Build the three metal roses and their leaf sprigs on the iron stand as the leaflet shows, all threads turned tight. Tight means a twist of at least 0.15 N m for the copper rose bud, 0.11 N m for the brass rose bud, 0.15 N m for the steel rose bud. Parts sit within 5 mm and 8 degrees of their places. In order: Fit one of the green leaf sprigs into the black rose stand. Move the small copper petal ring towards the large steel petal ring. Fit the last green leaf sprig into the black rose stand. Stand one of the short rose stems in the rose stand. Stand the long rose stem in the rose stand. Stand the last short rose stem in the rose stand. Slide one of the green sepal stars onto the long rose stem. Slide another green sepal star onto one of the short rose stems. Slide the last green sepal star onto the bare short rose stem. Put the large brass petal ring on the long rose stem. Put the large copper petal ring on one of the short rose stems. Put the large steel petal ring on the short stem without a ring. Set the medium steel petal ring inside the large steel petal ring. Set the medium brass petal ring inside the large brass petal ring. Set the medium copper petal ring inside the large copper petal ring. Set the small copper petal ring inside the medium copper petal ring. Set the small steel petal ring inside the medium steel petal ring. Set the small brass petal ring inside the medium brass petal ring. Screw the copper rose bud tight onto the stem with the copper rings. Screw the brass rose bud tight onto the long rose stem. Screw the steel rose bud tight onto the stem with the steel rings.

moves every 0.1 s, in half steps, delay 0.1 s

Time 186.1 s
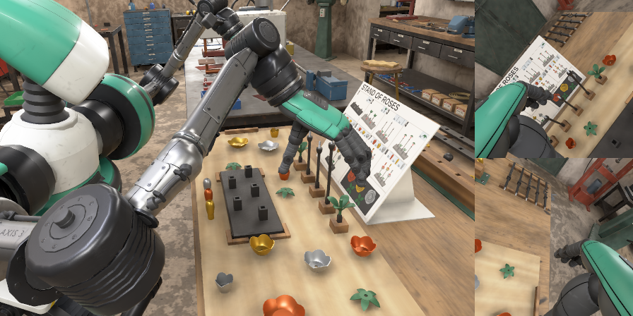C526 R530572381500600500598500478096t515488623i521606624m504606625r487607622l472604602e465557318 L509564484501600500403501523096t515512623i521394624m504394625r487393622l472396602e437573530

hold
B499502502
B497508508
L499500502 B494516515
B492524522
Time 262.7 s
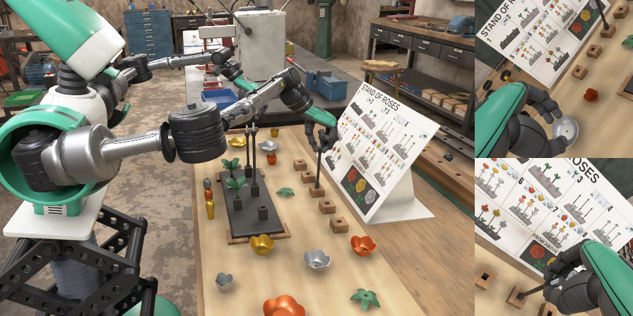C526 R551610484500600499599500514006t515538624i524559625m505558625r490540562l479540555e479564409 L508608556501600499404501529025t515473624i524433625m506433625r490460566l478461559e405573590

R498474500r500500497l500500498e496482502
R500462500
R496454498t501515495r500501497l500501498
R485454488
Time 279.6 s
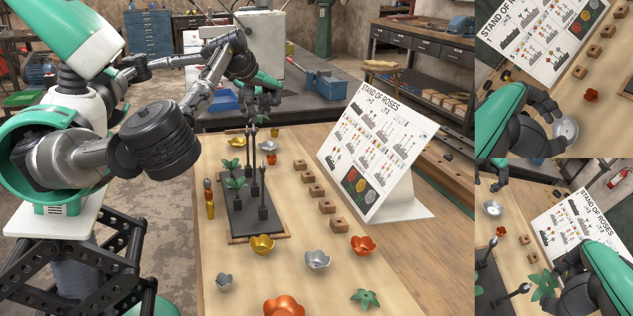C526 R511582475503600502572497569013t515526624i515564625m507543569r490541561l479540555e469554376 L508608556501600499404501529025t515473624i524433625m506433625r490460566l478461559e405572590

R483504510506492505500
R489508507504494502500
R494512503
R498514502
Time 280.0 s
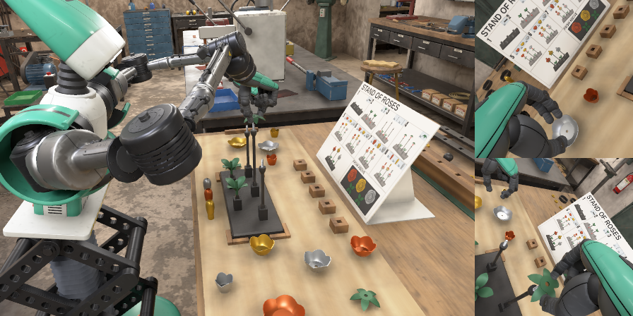C526 R508583477500600505568496573013t515526624i515564625m507543569r490541561l479540555e469556375 L508608556501600499404501529025t515473624i524433625m506433625r490460566l478461559e405572590

R500516500
R500516500
R500514500
R500514500
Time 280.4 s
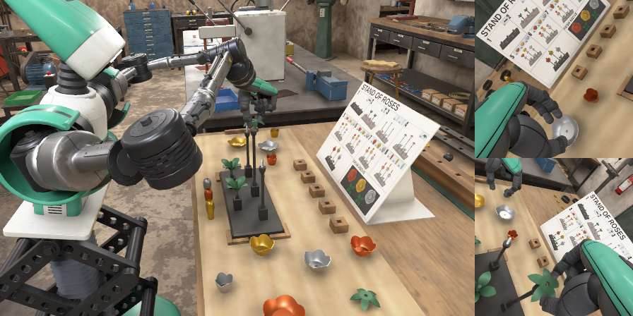C526 R507586477500600505568496573013t515526624i515564625m507543569r490541561l479540555e470558375 L508608556501600499404501529025t515473624i524433625m506433625r490460566l478461559e405572590

hold
hold
hold
R498506500
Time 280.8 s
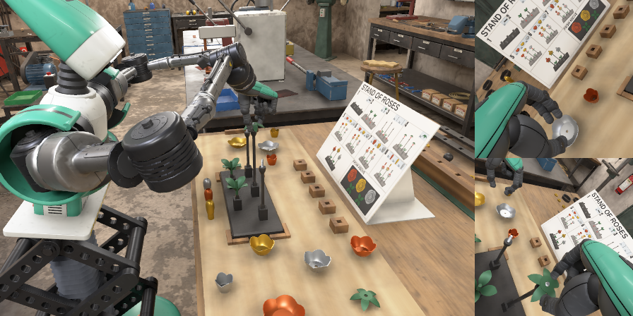C526 R508588477500600505568496573013t515526624i515564625m507543569r490541561l479540555e470558375 L508608556501600499404501529025t515473624i524433625m506433625r490460566l478461559e405572590

R498512500
R500516498
R500512498
R500510500
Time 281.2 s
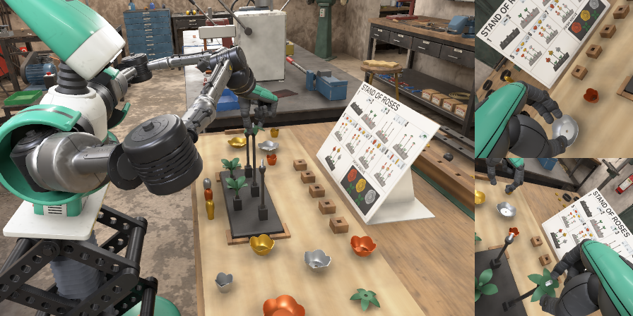C526 R508591477500600505568496573013t515526624i515564625m507543569r490541561l479540555e470559374 L508608556501600499404501529025t515473624i524433625m506433625r490460566l478461559e405572590

R500508502
hold
hold
hold
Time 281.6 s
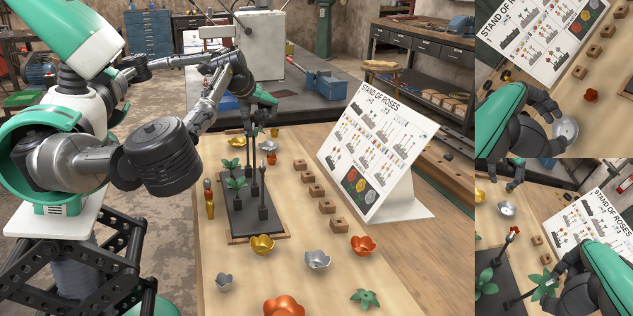C526 R508592477500600505568496573013t515526624i515564625m507543569r490541561l479540555e470560374 L508608556501600499404501529025t515473624i524433625m506433625r490460566l478461559e405572590

Lt500501501i500498501m500501500
Lt500509502i499488503m500508496
Lt500523502i497475502m499521477
Lt500532499i495470498m500521462
Lt501529496i495475495m500511464
Li495486496m501503478
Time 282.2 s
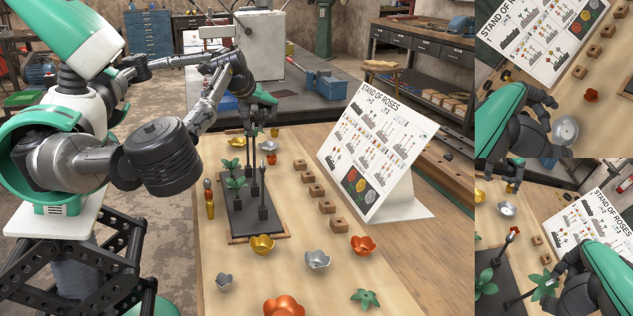C526 R508592477500600505568496573013t515526624i515564625m507543569r490541561l479540555e470560374 L508608556501600499404501529056t515501626i520404627m505456592r490460566l478461559e405572590

Li496494498m501502491
Lm500501494
Lm500499496
hold
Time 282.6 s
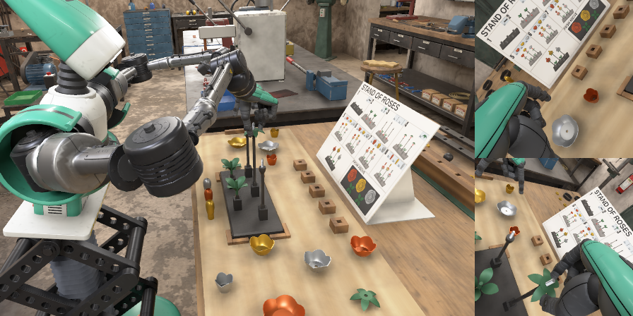C526 R508592477500600505568496573013t515526624i515564625m507543569r490541561l479540555e470560374 L508608556501600499404501529072t515512623i515394623m506457576r490460566l478461559e405572590

hold
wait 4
Rt501504499 L490516485500514500500t500494502i500507502
Rt500502500i500498500 L479532470500530498500t500486502i500513502
Rt500499500i500501500 L472542461500538498500t500483501i500516501
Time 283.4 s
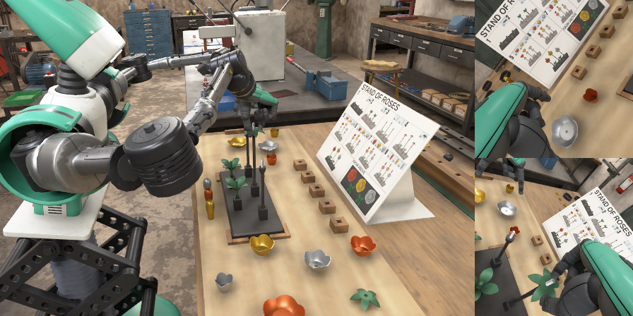C526 R508592477500600505568496573013t515526624i515564625m507543569r490541561l479540555e470560374 L507610554501600499407501536067t515509624i515399625m506456575r490460566l478461559e404573590

R498496500t500499500i500501500 L470542460498538498500i500512500
R498482498t500498500i500502500e498486504 L470542460498538500500t499490500i500511500
R500462498t500498500i500502500e497480506 L472542459498540500500t499488500i500512500
R500450498t500496500i500505500e497476508 L472542459498540498500t500486500i500512500
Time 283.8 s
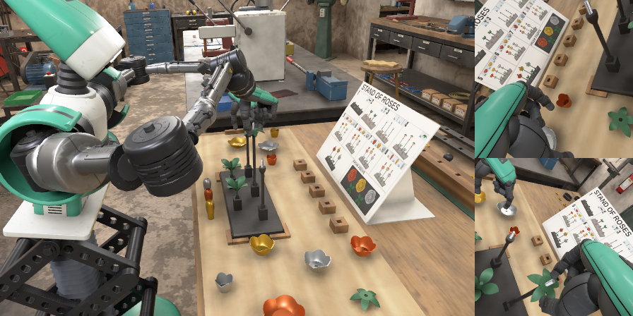C526 R508589477500600505568496573016t515524625i515566625m507543569r490541561l479540555e469558375 L501619546502600499420502560040t515491624i515417626m506456575r490460566l478461559e403574590

R500454496i500506500m500500502r500500502l500500502 L470544460498540500500i500505500
R508470481t500499500i500504500m500499503l500499503 L472542461498538500500t500498500i500505500
R516494464m500499503r500500502 L472540459498538500500t500499500
R528516445500502500500m500500502r500500502l500499502 L476536463498534500500t500499500i500504500m500500499
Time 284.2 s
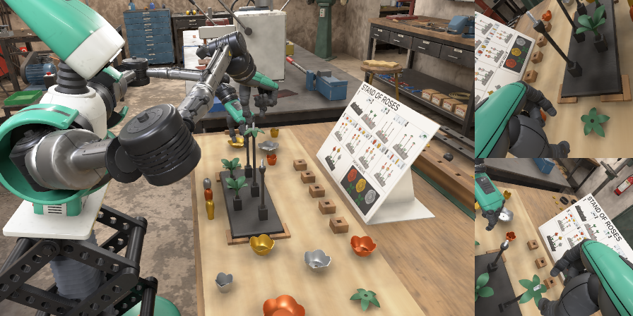C526 R509582474500600505568496573021t515521625i515571625m507543571r490541563l478540558e468556373 L495628537503600497440504580025t515481624i515426626m506456575r490460566l478461559e405576590

R534526433m500500502r500500502 L479530470500528500500t501489498i501512498m500500497r500499498l501500498
R539536422500504500500m500501502 L488518483500516500500t500498500i500503500m501500500r500499500l501500500
R542544414498506500500r500499501e469524450 Li500497500m500500501r500500501
R544548410498508500500r500499501 Li499494501l500500501
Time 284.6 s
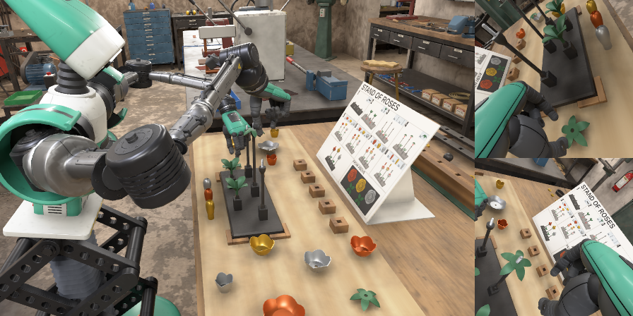C526 R516588460500600506569496572021t515521625i515572625m507543573r490541565l478539559e463562364 L492633532502600497454504589016t515476624i516432625m507457573r490459565l479461559e406577590

R544548410500508500500 L500498502500500500500
R544550412500510500500
R544552412498512500500 L500500500
R544552412498512498500
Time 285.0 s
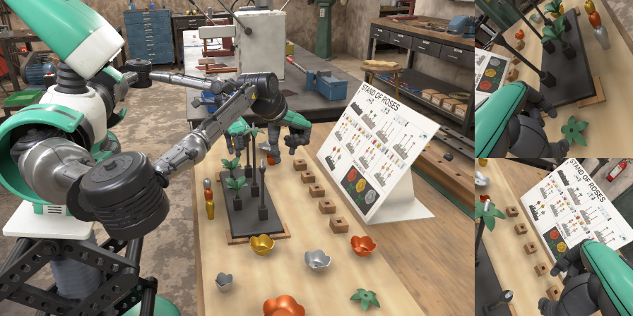C526 R526598442500600505574496567021t515521625i515572625m507543574r490540566l478539559e457568355 L492633532502600497454504589021t515478624i515428626m506456574r490460566l479461559e406577590

R544552412498514500500
R544550412498516500500e474512477
R544552412498518498500
R544552412500520498500
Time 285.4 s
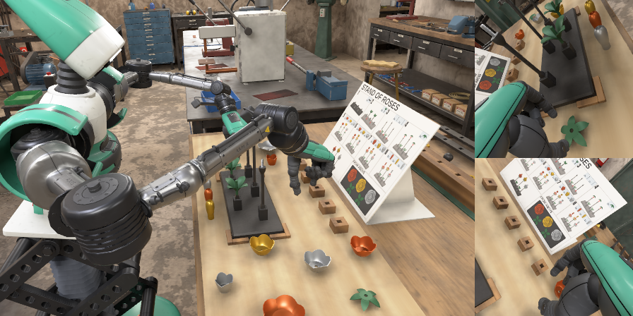C526 R535609424501600504580497559021t515521625i515572625m507543574r490540566l478539559e452572350 L492633532502600497454504589021t515478624i515428626m506456574r490460566l479461559e406577590

R544552412498522498500
R544552412498524500500
R542552412498524500500
R542552414498524498500
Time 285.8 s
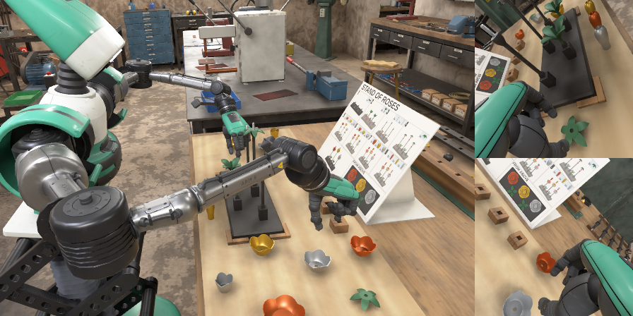C526 R545620406502600503589497546021t515521625i515572625m507543574r490540566l478539559e450575349 L492633532502600497454504589021t515478624i515428626m506456574r490460566l479461559e406577590

R541550418498526498500e500506500
R536544428498526498500
R533536437498522498500
R526530451498518500500
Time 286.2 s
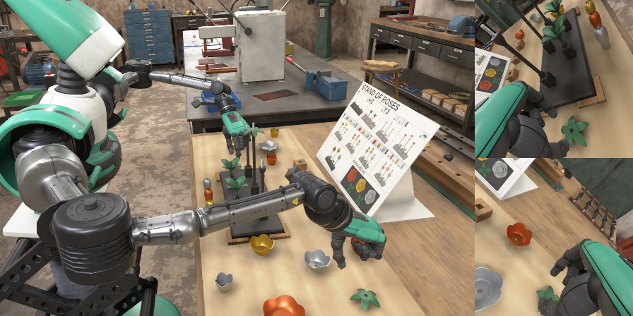C526 R553630390503600502595497530021t515521625i515572625m507543574r490540566l478539559e450577349 L492633532502600497454504589021t515478624i515428626m506456574r490460566l479461559e406577590

R518524462498514500500
R510512479
hold
hold
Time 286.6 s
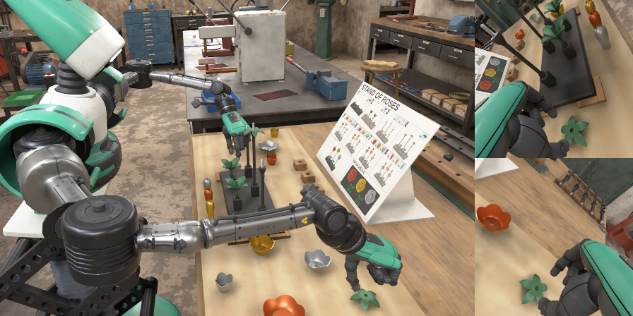C526 R556634383503600501597497522021t515521625i515572625m507543574r490540566l478539559e451578350 L492633532502600497454504589021t515478624i515428626m506456574r490460566l479461559e406577590

hold
hold
L500510498
L500524498
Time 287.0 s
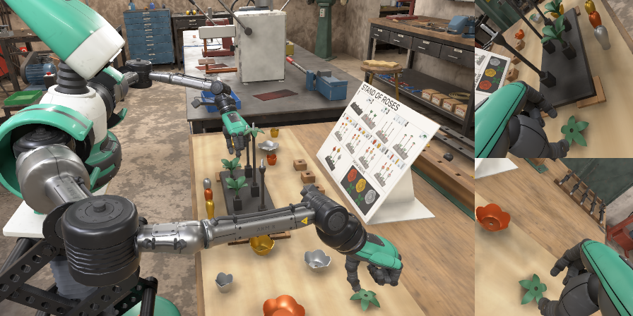C526 R556634383503600501597497522021t515521625i515572625m507543574r490540566l478539559e451578350 L492634532503600497454504589021t515478624i515428626m506456574r490460566l479461559e407578589

L500530500
L500530500e506498499
L500526500
L500522500
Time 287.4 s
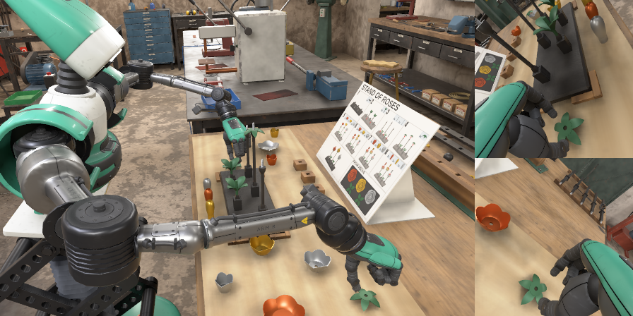C526 R556634383503600501597497522021t515521625i515572625m507543574r490540566l478539559e451578350 L492640532502600497454504589021t515478624i515428626m506456574r490460566l479461559e408578589

L498518500
L500514500
hold
hold
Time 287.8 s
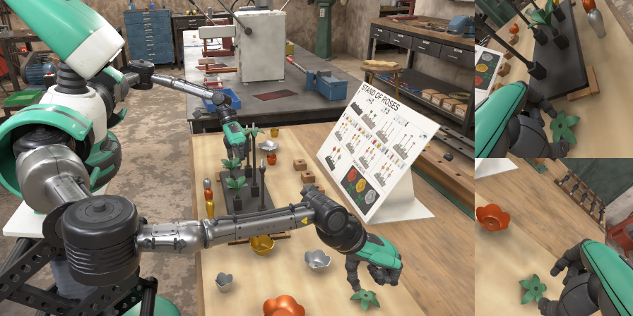C526 R556634383503600501597497522021t515521625i515572625m507543574r490540566l478539559e451578350 L492643532502600497454504589021t515478624i515428626m506456574r490460566l479461559e408578589

hold
Lt500497500i500504500
Lt500495500i500506500
Li500507500
Lt500495500i500506500
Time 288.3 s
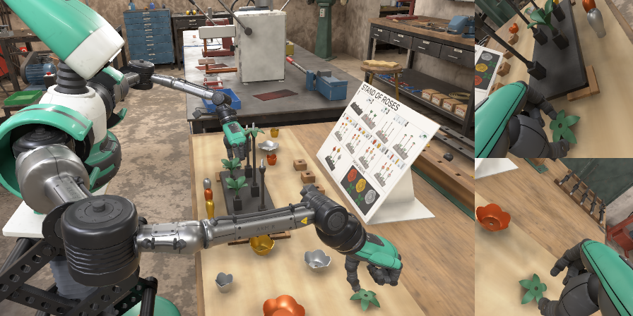C526 R556634383503600501597497522021t515521625i515572625m507543574r490540566l478539559e451578350 L492643532502600497454503589018t515477625i515433626m506456574r490460566l479461559e408578589

L500506500t500494500
hold
Lt500493499
Li501506498m500500499r500500499
Li501507498m500500497r500500497l500500498
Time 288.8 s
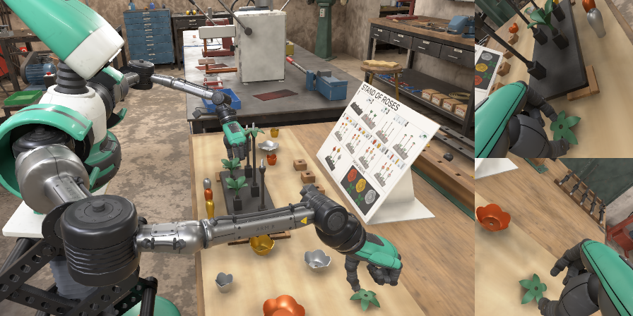C526 R556634383503600501597497522021t515521625i515572625m507543574r490540566l478539559e451578350 L492642532502600498454503589015t515477625i515436626m506456574r490460566l479461559e408578589

Lt500493499
Lm500500497r500500497l500500497
Li500503500m500500497
Lr500499498l500499498
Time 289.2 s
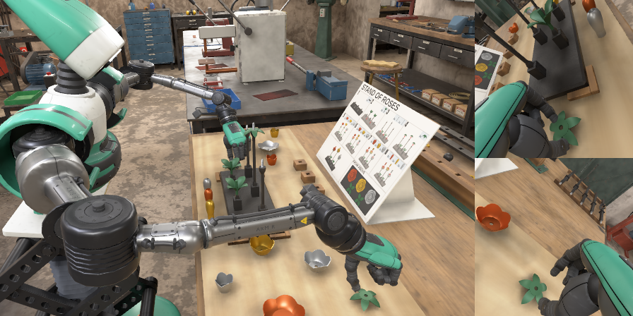C526 R556634383503600501597497522021t515521625i515572625m507543574r490540566l478539559e451578350 L492642532502600498454503589014t515477625i516439625m506456570r490460563l479461557e408578589

L500500498
L500490498
L500478500
L500466500
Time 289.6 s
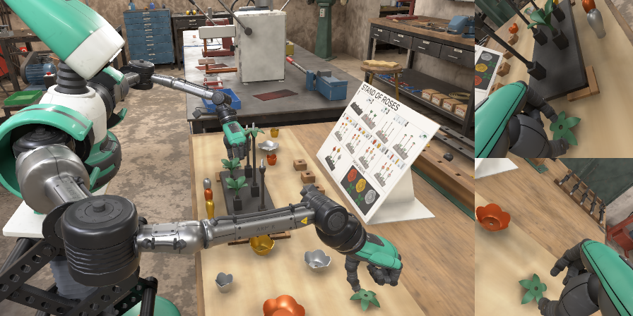C526 R556634383503600501597497522021t515521625i515572625m507543574r490540566l478539559e451578350 L492641532502600497454504589013t515475625i515438626m506456569r490459561l478460555e408578589

L502456500t500496499m500500501r500500501l501501501
L504448498i500503499m500500502
L510440499r500500502l500501502
L514434500m500500502
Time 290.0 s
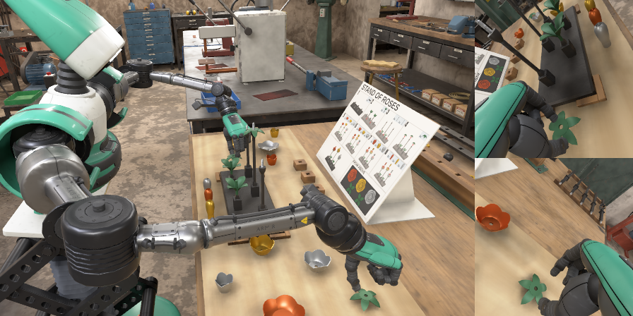C526 R556634383503600501597497522021t515521625i515572625m507543574r490540566l478539559e451578350 L493632532503600497454504589013t515475625i515438626m506456570r491459562l479461556e407576589

L522426498500502500500
L531420495t501496499i501504499
L537414490t501495499i501505499
L544410485m500500499e550472483
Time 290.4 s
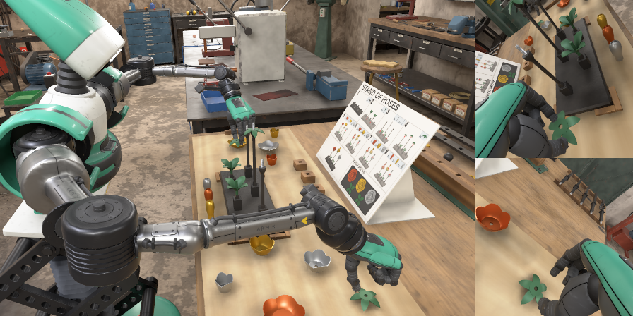C526 R556634383503600500597497522021t515521625i515572625m507543574r490540566l478539559e451578350 L498617531503600497455504589013t515475625i515437626m506456572r490459563l478461557e413574588

L547410475500502500500t500494499i500506498m500500498r500500499l500499499e557468478
L546414465r499500498l500499498e561468473
L537424456m500500498e555472472
L528434449t501494499i501505499e549472471
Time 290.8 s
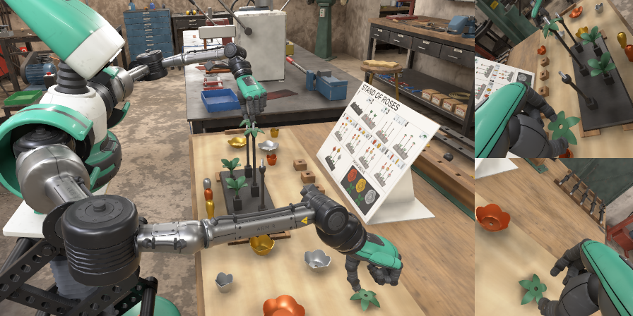C526 R556634383503600500597497522021t515521625i515572625m507543574r490540566l478539559e451578350 L507599526502600497456504589012t515474625i515439625m506456570r490459562l478460556e425567583

L515448441r500500499e537476476
L505462440
L494484443500502500500
L490498449
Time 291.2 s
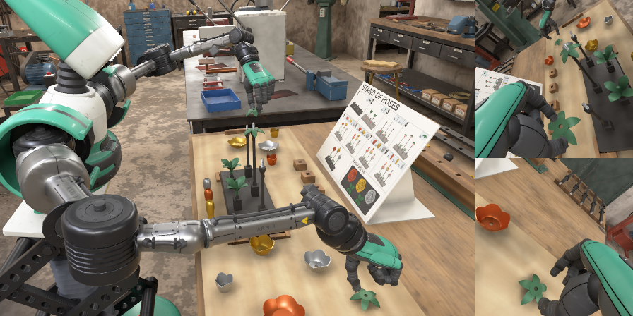C526 R556634383503600501597497522021t515521625i515572625m507543574r490540566l478539559e451578350 L510589514502600497456504590012t515474625i516438626m506456569r490459561l478460555e432563578

L490516463
L492526477
L493520489498500500500t501495499l501500500
L496508498
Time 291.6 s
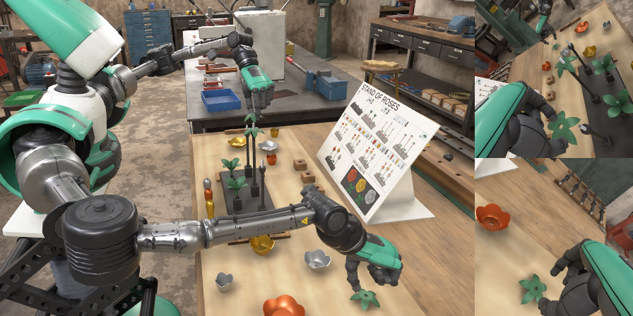C526 R556634383503600501597497522021t515521625i515572625m507543574r490540566l478539559e451578350 L508592507502600497456504590012t515474625i516438626m506456569r490459561l478460555e433564578

Li500504499
hold
L498500500500500502500
L492500499497498512500
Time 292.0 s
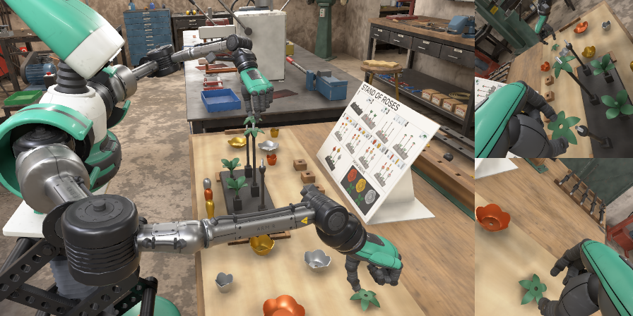C526 R556634383503600501597497522021t515521625i515572625m507543574r490540566l478539559e451578350 L508593507502600496456505590012t516474625i515438626m506456569r490459561l479460555e433564578

L484502498494496521500m500500501r500500501
L484506498494496519500
L488510499495496511500
L494512499497498506500t500496499
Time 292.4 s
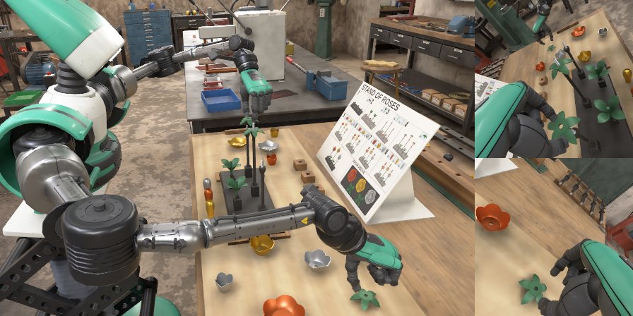C526 R556634383503600501597497522021t515521625i515572625m507543574r490540566l478539559e451578350 L505594506491599492454503589012t516474625i515438626m507456570r490459562l479460555e433565578

L498514500e500498500
L500514500
L500514500t500495499i501505499
L500514500t500494499m500500499
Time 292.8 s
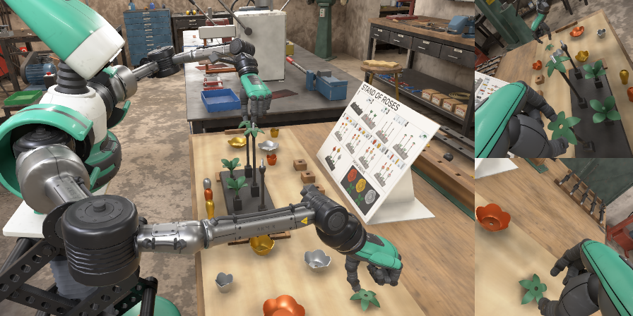C526 R556634383503600501597497522021t515521625i515572625m507543574r490540566l478539559e451578350 L505597506489599491453503588012t516474624i515438626m507456570r490459562l479460555e433566578

L498514500i501506498r500500499
L498510500
Li500505499
L500500500
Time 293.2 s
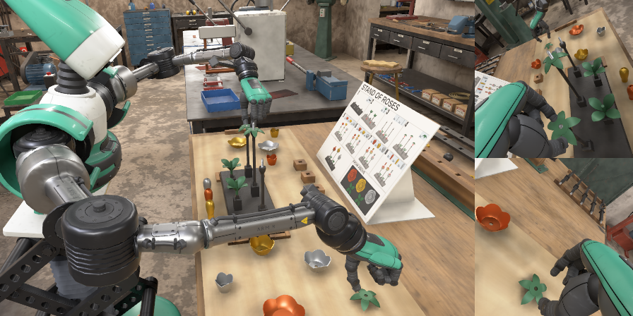C526 R556634383503600501597497522021t515521625i515572625m507543574r490540566l478539559e451578350 L505599506489599491453503588012t515474624i516439625m507456569r490459561l479460555e433566579

hold
Lt501496500
L500504500t501497500i501504499
L500512500m500500501r500500501l500500501
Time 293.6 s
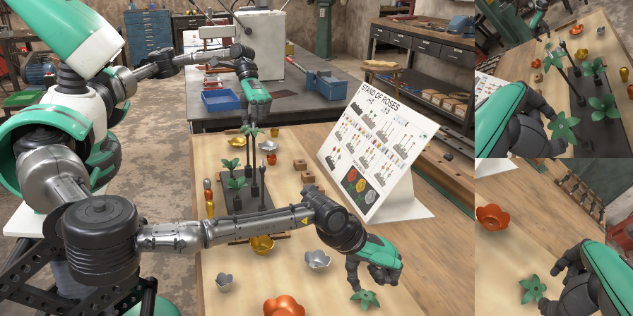C526 R556634383503600501597497522021t515521625i515572625m507543574r490540566l478539559e451578350 L505599506489599491453503588012t516474625i515438626m507456569r490459561l479460555e433567579

L500514500t500497499i500503499m500500502r500500502
L500512500l500501502
L500510500i500502499m500500502
L498510500r500500501
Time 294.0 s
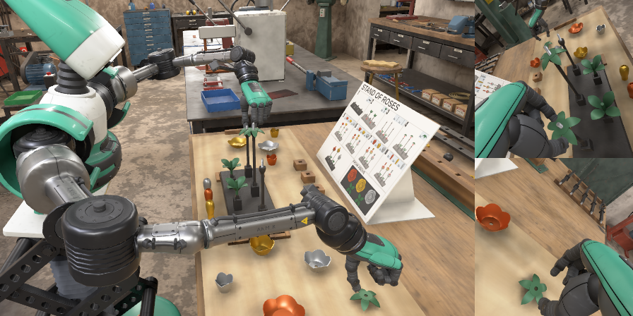C526 R556634383503600501597497522021t515521625i515572625m507543574r490540566l478539559e451578350 L505602506489599491453503588012t516475625i515438626m507456571r490459563l478461557e433568579

Li501503499
Lt500495499i501505499
Li501506499m500500499r500500499l501499499
Lt500494499m500500498r500500498l501499498
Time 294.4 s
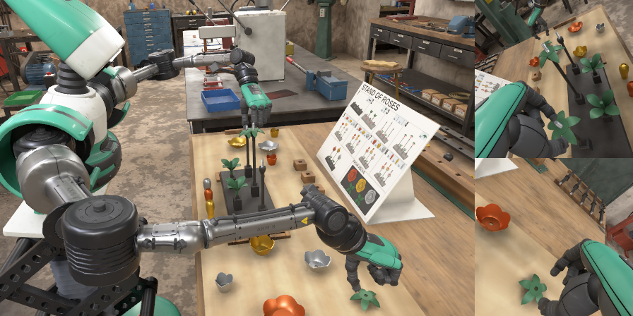C526 R556634383503600501597497522021t515521625i515572625m507543574r490540566l478539559e451578350 L505603506489599491453503588012t516474624i516438626m507456572r490459563l478461558e432568579

R500502500i500501500 Lt500496499i500504499
R502512498 Lt500499500i500501500m500500501r500500501l500501501
R502522498 Lt500501500i500499500
R502528498 L500500500t500501500i500498500
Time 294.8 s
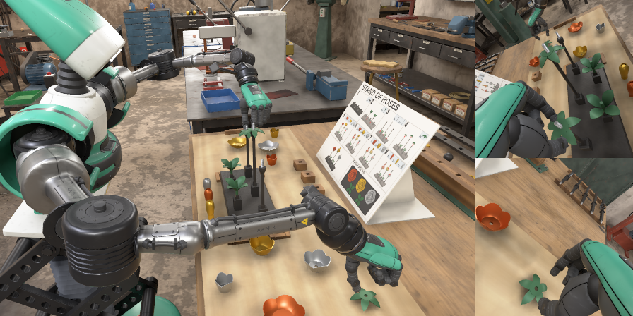C526 R557636383503600501597497522022t515521625i515573625m507543574r490540566l478539559e452579350 L505603506489599491453503588012t515475625i516438626m507456571r490459563l479461557e432568579

R500530500 L500496500t500502500i500498500
R500528500 L500480500t500503500i500497500
R500522500 L500462500t500506500i500492500
R500516500 L500450502i500491499m500500502r500500502l500500501
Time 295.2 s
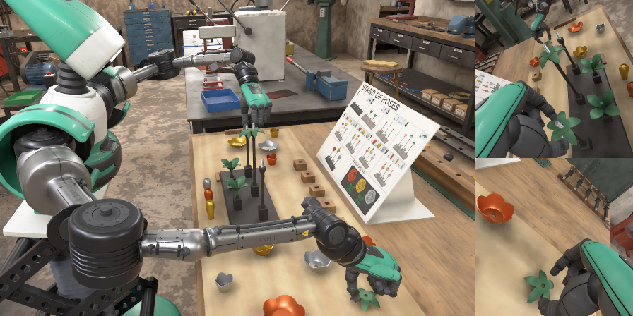C526 R557642383503600501597497523022t515521625i515573625m507543574r490540566l478539559e452581351 L505601506489599491453503588017t515477625i516435626m507456571r490459563l479461557e433567578

R498514500 L497448506500498500500t500502500i499494500l500500502
R500508500 L500462522500492498500t500498500i499498500e485480506
L499482542502486498500m499500501r500500501e470490517
L501498564502480498500
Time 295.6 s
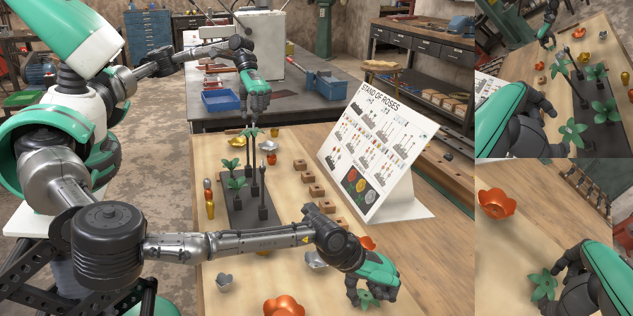C526 R557644383503600501597497523022t515521625i515573625m507543574r490540566l478539559e453581351 L505592509490599491450503587023t515480625i515427626m507456573r490459565l478461559e430564580

L501508581502476498500
L502518595504470496500
L501522601505466494500
L501526605504466496500
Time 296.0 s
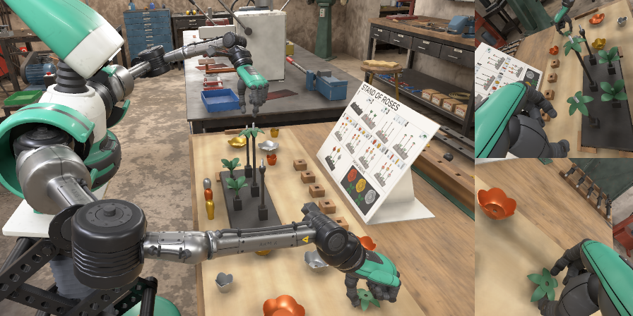C526 R557644383503600501597497522022t515521625i515573625m507543574r490540566l478539559e453581351 L505594526494599492435502576022t515479625i515427626m506456574r490460566l478461559e419567586

L500526607506466497500
L500528607506466497500
L501530605506466497500
L503530603506466497500
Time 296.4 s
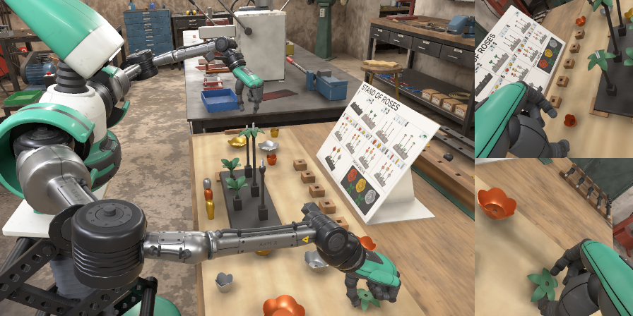C526 R557644383503600501597497522022t515521625i515573625m507543574r490540566l478539559e453581351 L505600549499600494418502558022t515479625i515427626m506456574r490460566l478461559e407571589

L501528601506468499500
L500526591506470499500
L502522577506474499500
Rt500500499 L502518559504480498500
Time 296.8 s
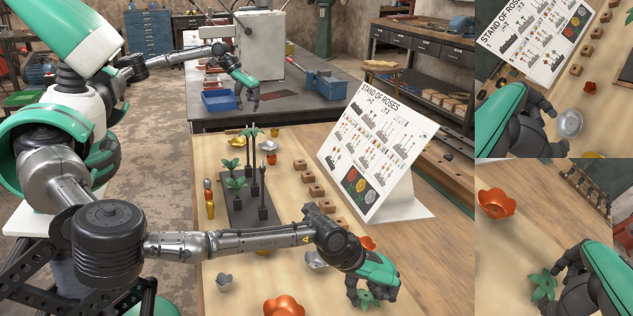C526 R557644383503600501597497522022t515521625i515573625m507543574r490540566l478539559e453581351 L505606569501600498407502538022t515479625i515427626m506456574r490460566l478461559e401572590

L501512544502486498500
L501506526502492500500
R500502500
hold
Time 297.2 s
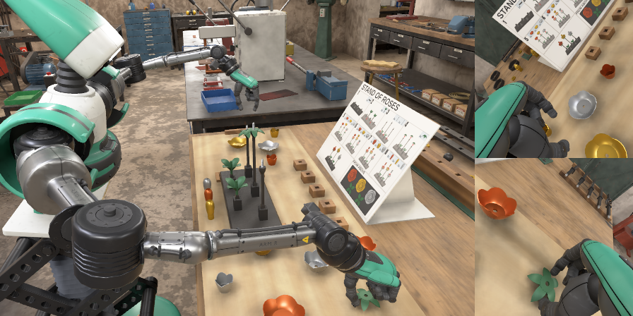C526 R557644383503600501597497523022t515521624i515573625m507543574r490540566l478539559e453581351 L505608577501600499404501529022t515479625i515427626m506456574r490460566l478461559e400573590

Rt500501501
hold
hold
hold
L500500498
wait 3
